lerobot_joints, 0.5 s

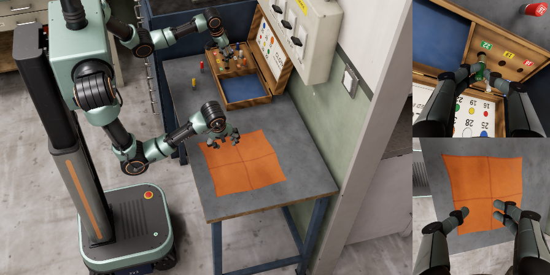R joints 6 2 114 15 -106 4, 479 -198 945, 23 21 -95, 97 0 24, 43, tips 0 -31 145, 12 29 146, -12 29 146. L joints 29 12 75 9 -88 -74, 626 334 909, 27 4 -96, -33 94 -5, 4, tips 0 11 145, 12 -8 146, -12 -11 146. Torso joints 799. Base. Camera 194 -1259 2267, 13 64 -76, 97 -23 -3
{"right_j1.pos": 6.4, "right_j2.pos": 2.4, "right_j3.pos": 114.3, "right_j4.pos": 15.1, "right_j5.pos": -106.3, "right_j6.pos": 4.5, "right_grip.pos": 34, "right_thumb_x.pos": 0.0, "right_thumb_y.pos": -30.8, "right_thumb_z.pos": 145.1, "right_index_x.pos": 11.5, "right_index_y.pos": 29.3, "right_index_z.pos": 146.1, "right_middle_x.pos": -11.5, "right_middle_y.pos": 29.3, "right_middle_z.pos": 146.1, "left_j1.pos": 28.7, "left_j2.pos": 11.6, "left_j3.pos": 75.2, "left_j4.pos": 9.0, "left_j5.pos": -88.2, "left_j6.pos": -73.6, "left_grip.pos": 3, "left_thumb_x.pos": 0.0, "left_thumb_y.pos": 11.1, "left_thumb_z.pos": 144.7, "left_index_x.pos": 11.5, "left_index_y.pos": -8.3, "left_index_z.pos": 146.2, "left_middle_x.pos": -11.5, "left_middle_y.pos": -10.7, "left_middle_z.pos": 146.3, "t1.pos": 798.8, "forward.pos": 0.0, "left.pos": 0.0, "turn_left.pos": 0.0}

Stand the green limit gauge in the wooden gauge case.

{"right_j1.pos": 6.4, "right_j2.pos": 2.5, "right_j3.pos": 114.3, "right_j4.pos": 15.2, "right_j5.pos": -106.3, "right_j6.pos": 4.5, "right_grip.pos": 34, "right_thumb_x.pos": 0.0, "right_thumb_y.pos": -31.1, "right_thumb_z.pos": 145.2, "right_index_x.pos": 11.5, "right_index_y.pos": 29.6, "right_index_z.pos": 146.2, "right_middle_x.pos": -11.5, "right_middle_y.pos": 29.6, "right_middle_z.pos": 146.2, "left_j1.pos": 28.7, "left_j2.pos": 12.5, "left_j3.pos": 72.2, "left_j4.pos": 12.5, "left_j5.pos": -85.2, "left_j6.pos": -73.6, "left_grip.pos": 0, "left_thumb_x.pos": 0.0, "left_thumb_y.pos": 2.7, "left_thumb_z.pos": 141.1, "left_index_x.pos": 11.5, "left_index_y.pos": -1.6, "left_index_z.pos": 143.6, "left_middle_x.pos": -11.5, "left_middle_y.pos": -3.6, "left_middle_z.pos": 143.5, "t1.pos": 798.8, "forward.pos": 0.0, "left.pos": 0.0, "turn_left.pos": 0.0}
